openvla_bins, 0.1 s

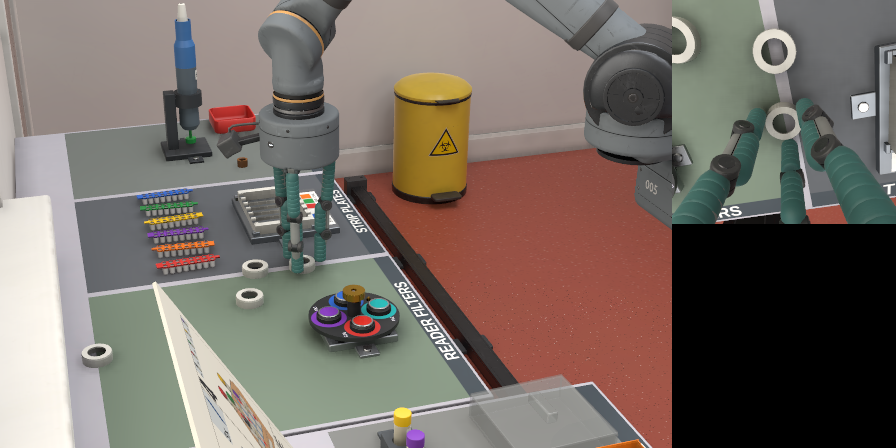R -45 39 1352, 1 90 43, -74 -29 61, 33. Camera 643, 0 -90 -43

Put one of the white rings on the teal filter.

128 120 124 128 128 128 58
